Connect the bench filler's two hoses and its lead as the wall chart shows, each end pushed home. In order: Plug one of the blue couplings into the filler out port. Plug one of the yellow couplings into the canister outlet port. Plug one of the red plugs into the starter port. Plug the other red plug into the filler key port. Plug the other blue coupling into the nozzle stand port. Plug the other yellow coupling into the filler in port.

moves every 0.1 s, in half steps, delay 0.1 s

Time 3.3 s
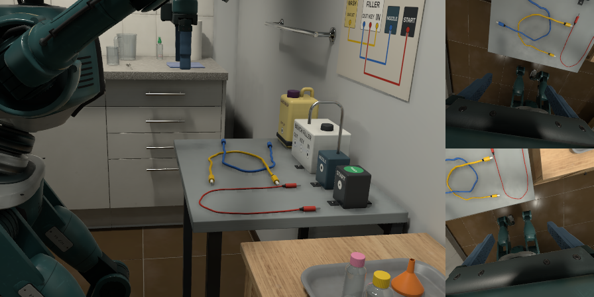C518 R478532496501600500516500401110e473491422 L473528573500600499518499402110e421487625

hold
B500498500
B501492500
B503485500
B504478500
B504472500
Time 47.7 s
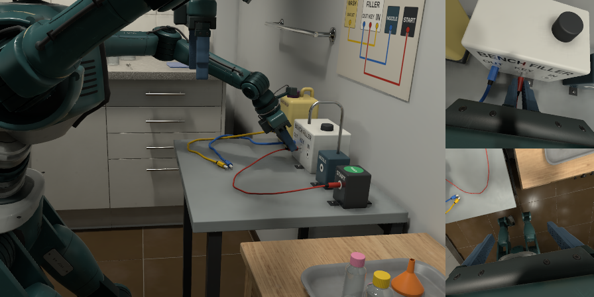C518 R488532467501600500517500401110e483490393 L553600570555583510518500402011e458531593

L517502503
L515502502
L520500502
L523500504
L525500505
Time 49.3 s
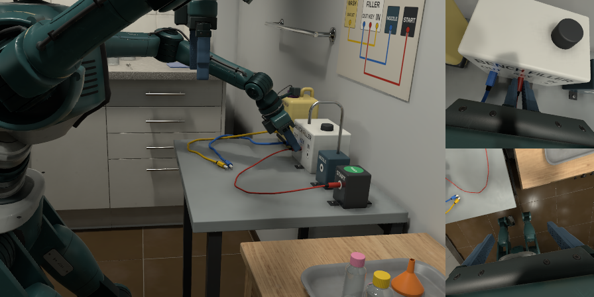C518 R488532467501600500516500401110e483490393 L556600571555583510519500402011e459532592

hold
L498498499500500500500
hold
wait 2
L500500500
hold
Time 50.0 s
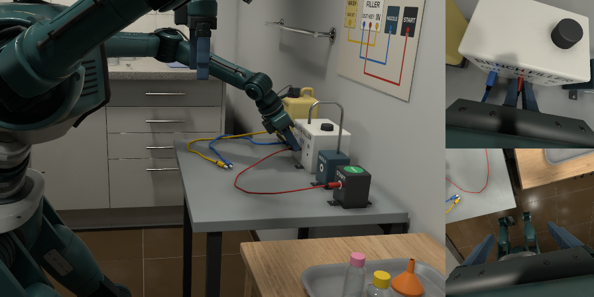C518 R488532467501600500517500401110e483490393 L556600571556582510519500402011e459532592

hold
hold
L500500500500500500522
hold
hold
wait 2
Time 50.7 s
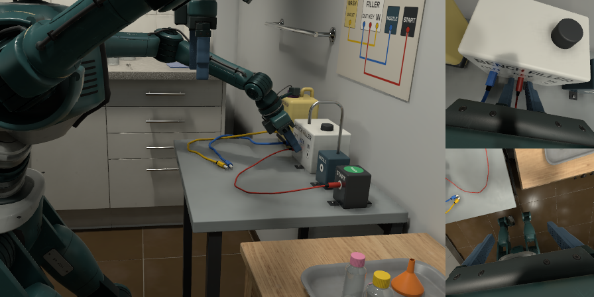C518 R488532467501600500517500401110e483490393 L556600571556582511519500402028e459532592

hold
hold
L489488498499500502500
L475472495
L457458494500510500500
L443454490501524498500
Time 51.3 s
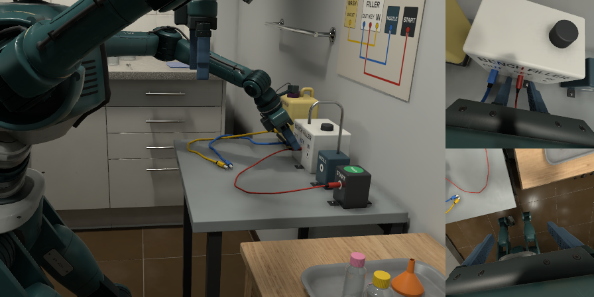C518 R488532467501600500516500401110e483490393 L553598570555583510519500402033e457531594

L436468491500540496500
L439492490499552495500
L441506489500558493500
L441510489498560492500e436504535
L440510488497560494500
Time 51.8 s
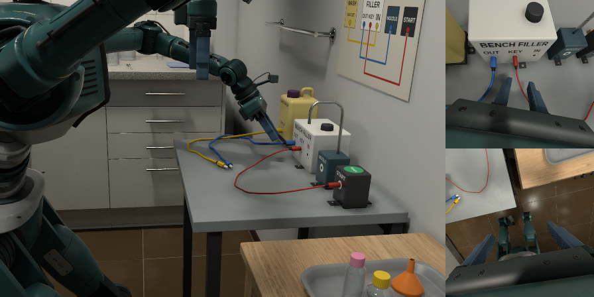C518 R488532467501600500517500401110e483490393 L538592568559580489482500402033e441529606

L437510489497558494500
L437510489495558493500
L436508491494560494500
L436510491496560495500
L436510491494560494500
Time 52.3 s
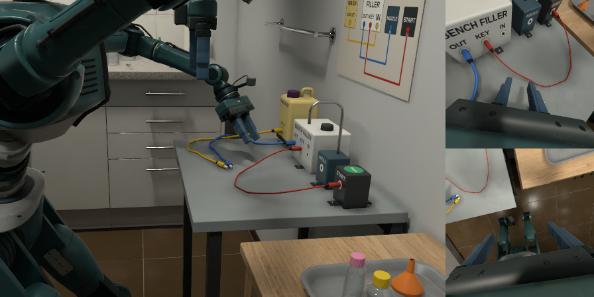C518 R488532467501600500516500401110e483490393 L522594565549576457435499424033e427532612

L442508492493554496500
L448506493493546496500
L462504494495534497500
L474502497498522499500
L485502498500514500500
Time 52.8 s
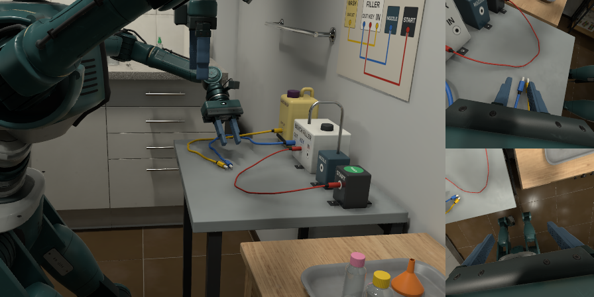C518 R488532467501600500516500401110e483490393 L508596563528571436409499459033e422536613

L491502499500508500500
hold
hold
L501518503498502499489
L501536505
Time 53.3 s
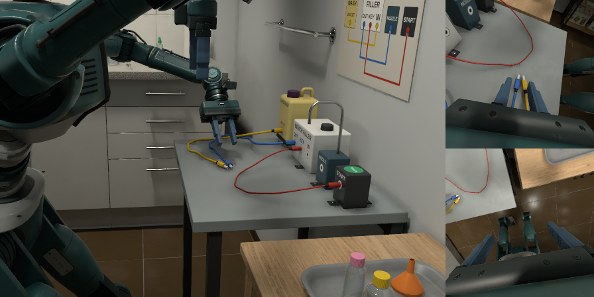C518 R488532467501600500516500401110e483490393 L506596563524571434406499466033e422536613

L500548507498502499500e516512496
L502550504498502499500
L505544496498502499500
L504536486
L507520481
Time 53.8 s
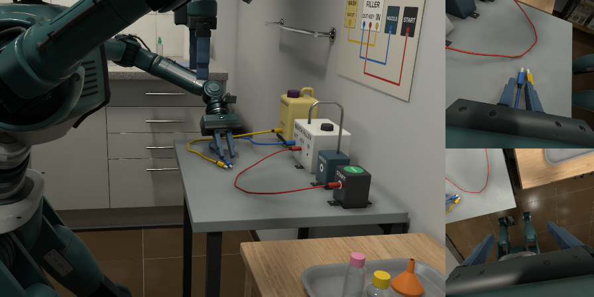C518 R488532467501600500517500401110e483490393 L506607564523570432405499468022e425540611

L504510481
L506502485
L503500490
hold
hold
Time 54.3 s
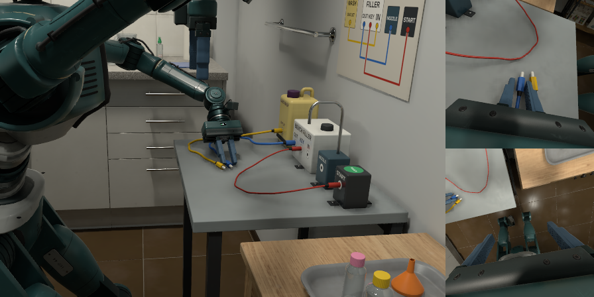C518 R488532467501600500517500401110e483490393 L507610560523570432405499468022e428541610

hold
L500500500500500500478
hold
hold
hold
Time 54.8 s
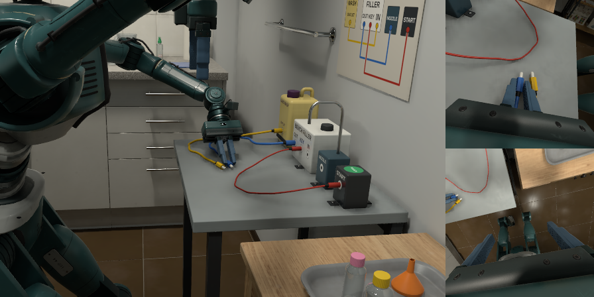C518 R488532467501600500517500401110e483490393 L507610560523570432405499468015e428541610

L502490497
L504472489500498500500
L510452467500494500500
L520438438500488500500
L527432416500486500500e526470494
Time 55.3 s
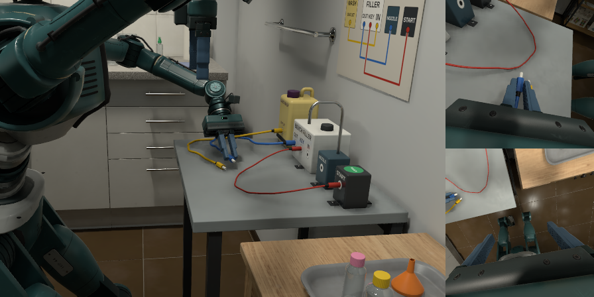C518 R488532467501600500517500401110e483490393 L509603555525570433406499465015e427540611

L530430409500484500500e538464490
L529430406500484500500
L529430406500484500500
L529428406500484500500
L528428408500484500500
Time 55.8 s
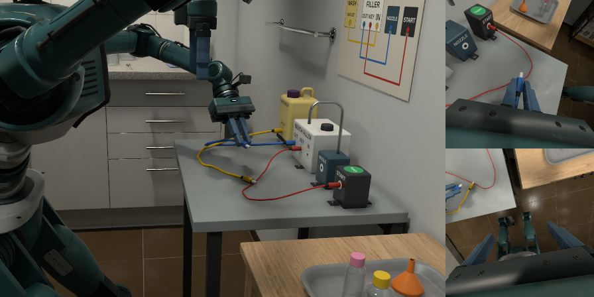C518 R488532467501600500516500401110e483490393 L517585531534570437412500452015e437531608

L528428408501482503500e562440460
L530428409499482502500
L531428407500484500500
L530430409500484500500
L530428409500482500500e558440427
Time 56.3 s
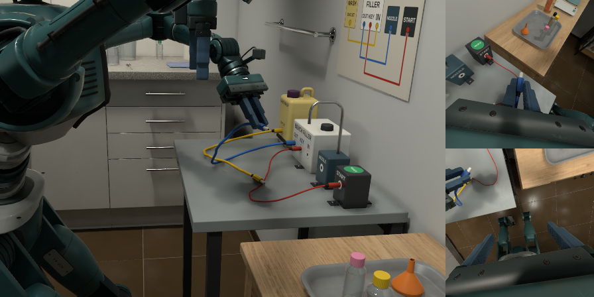C518 R488532467501600500516500401110e483490393 L525566506543570443420500440015e453517597

L530428409500482500500e552438422
L534446425500474500500e542442423
L545482459500460500500
L549524503500450500500
L547560548500446500500
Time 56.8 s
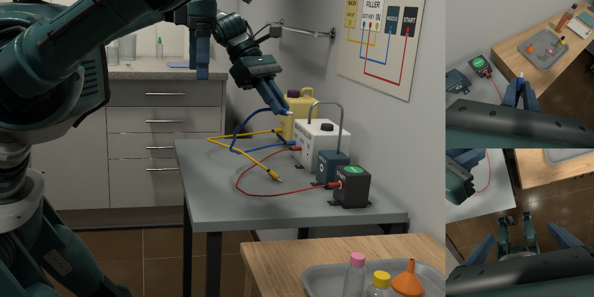C518 R488532467501600500516500401110e483490393 L534554488556571456438500421015e465503577

L542584575498446499500
L536590585498450499500
L532590585500452500500e509546508
L532590585500452500500e512546500
L530590584500452500500
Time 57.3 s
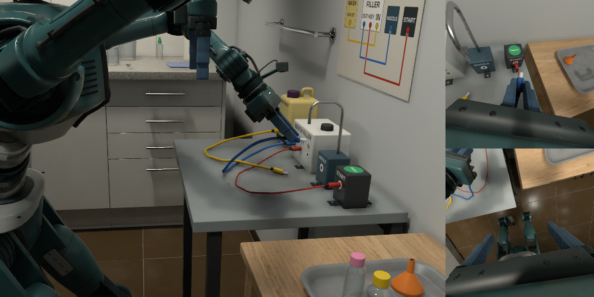C518 R488532467501600500517500401110e483490393 L545575508570570485480500402015e469511576

L530590584500452500500
L530584577500458500500
L530574561500466500500
L529556542500478500500e513536482
L526538522500490500500e511520481
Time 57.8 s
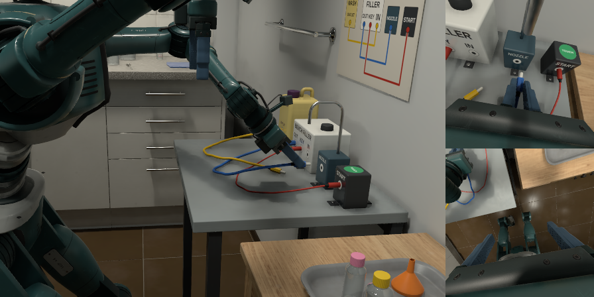C518 R488532467501600500517500401110e483490393 L552597527570570511517499401015e472526575

L521522507500496500500
L512512503
L504504500
hold
L500500500
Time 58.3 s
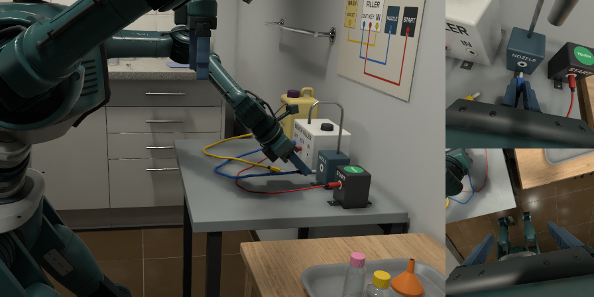C518 R488532467501600500516500401110e483490393 L556602529570570514520500402015e473529572

hold
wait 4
L502496501
L505494503
L507492504
L509492505
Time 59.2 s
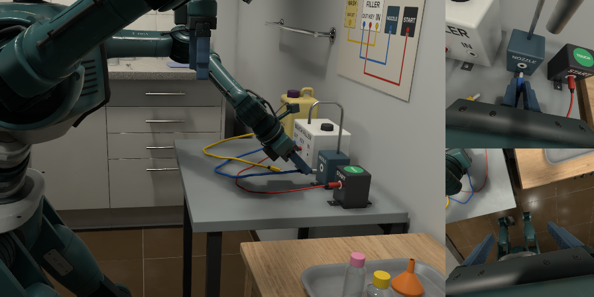C518 R488532467501600500517500401110e483490393 L557601529570570514520500402015e473529572

L510492503500502500500
L511494504
L512498503
L511500502
L511500502
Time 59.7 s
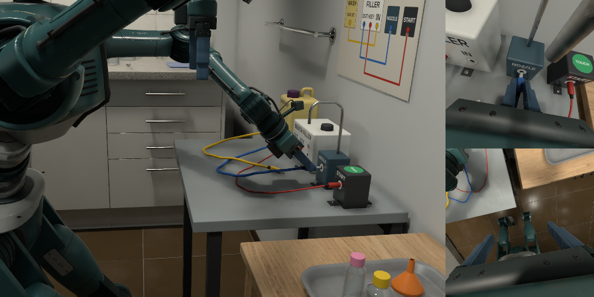C518 R488532467501600500517500401110e483490393 L560600530570571513519500402015e474529572

L512498503
L512500503
L515500502
L517500503
L517500503
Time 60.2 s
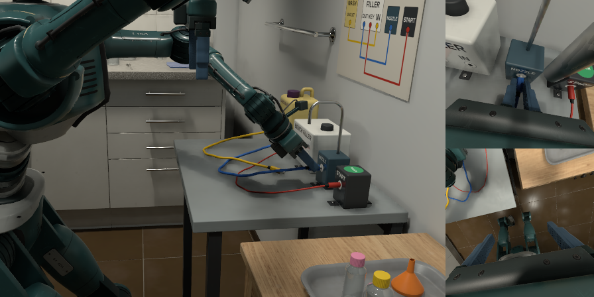C518 R488532467501600500517500401110e483490393 L562600531569571513519500402015e474529571

L520500502
L521502503
L523502504
L517502503
L521500503
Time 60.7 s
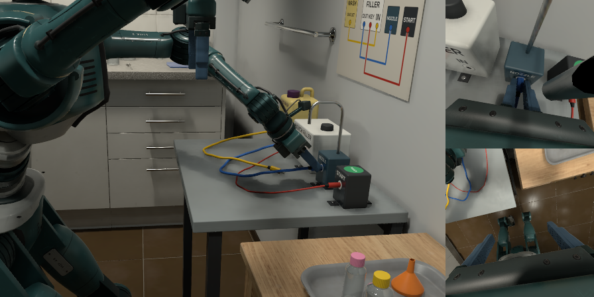C518 R487532467501600500517500401110e483490393 L563600531569571513519500402015e475530569

L523500504
L503504499500500500500
L503502499501500498500
hold
hold
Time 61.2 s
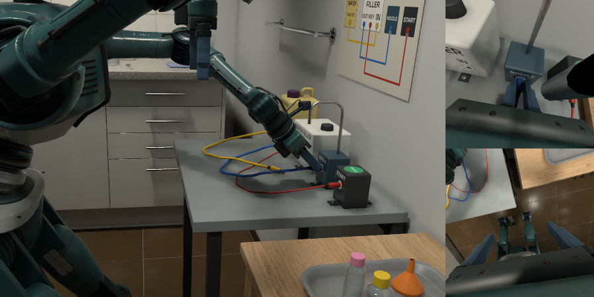C518 R488532467501600500516500401110e483490393 L563600531569571514519500402015e475530570

hold
hold
L504502500499500497500
L503500499
L501500498
hold
